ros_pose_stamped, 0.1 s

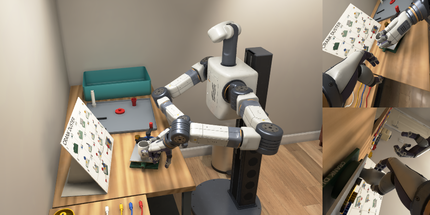R 530 241 93, 94 -21 -27, 23 97 1, 46, tips 10 18 124, 23 78 125, 5 79 125, -10 43 56, -22 42 51. L 487 411 133, 1 0 -100, -64 77 -1, 40, tips 15 -20 124, 23 -75 125, 6 -75 125, -10 -41 65, -22 -39 59. Base. Camera 677 1453 926, -16 -88 -45, -98 20 -2
right_pose: {position: {x: 0.5302, y: 0.2413, z: 0.0934}, orientation: {x: 0.094, y: 0.792, z: -0.063, w: 0.600}}
right_gripper: {position: 0.0461}
right_thumb: {thumb_x: 0.0099, thumb_y: 0.0177, thumb_z: 0.1240}
right_index: {index_x: 0.0233, index_y: 0.0783, index_z: 0.1253}
right_middle: {middle_x: 0.0054, middle_y: 0.0794, middle_z: 0.1253}
right_ring: {ring_x: -0.0098, ring_y: 0.0434, ring_z: 0.0558}
right_little: {little_x: -0.0224, little_y: 0.0423, little_z: 0.0507}
left_pose: {position: {x: 0.4870, y: 0.4105, z: 0.1327}, orientation: {x: -0.339, y: 0.941, z: -0.002, w: 0.003}}
left_gripper: {position: 0.0400}
left_thumb: {thumb_x: 0.0148, thumb_y: -0.0196, thumb_z: 0.1242}
left_index: {index_x: 0.0234, index_y: -0.0746, index_z: 0.1251}
left_middle: {middle_x: 0.0062, middle_y: -0.0746, middle_z: 0.1254}
left_ring: {ring_x: -0.0102, ring_y: -0.0407, ring_z: 0.0655}
left_little: {little_x: -0.0215, little_y: -0.0387, little_z: 0.0594}
base: {forward: 0.0000, left: 0.0000, turn_left: 0.000}

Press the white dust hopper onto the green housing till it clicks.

right_pose: {position: {x: 0.5320, y: 0.2397, z: 0.0827}, orientation: {x: 0.090, y: 0.796, z: -0.071, w: 0.594}}
right_gripper: {position: 0.0316}
right_thumb: {thumb_x: 0.0201, thumb_y: 0.0613, thumb_z: 0.1078}
right_index: {index_x: 0.0221, index_y: 0.0554, index_z: 0.1203}
right_middle: {middle_x: 0.0057, middle_y: 0.0559, middle_z: 0.1181}
right_ring: {ring_x: -0.0103, ring_y: 0.0428, ring_z: 0.0559}
right_little: {little_x: -0.0221, little_y: 0.0423, little_z: 0.0506}
left_pose: {position: {x: 0.4888, y: 0.4110, z: 0.1320}, orientation: {x: -0.339, y: 0.941, z: -0.002, w: 0.002}}
left_gripper: {position: 0.0402}
left_thumb: {thumb_x: 0.0149, thumb_y: -0.0194, thumb_z: 0.1242}
left_index: {index_x: 0.0234, index_y: -0.0747, index_z: 0.1251}
left_middle: {middle_x: 0.0061, middle_y: -0.0747, middle_z: 0.1254}
left_ring: {ring_x: -0.0103, ring_y: -0.0407, ring_z: 0.0653}
left_little: {little_x: -0.0214, little_y: -0.0389, little_z: 0.0586}
base: {forward: 0.0000, left: -0.0001, turn_left: 0.000}
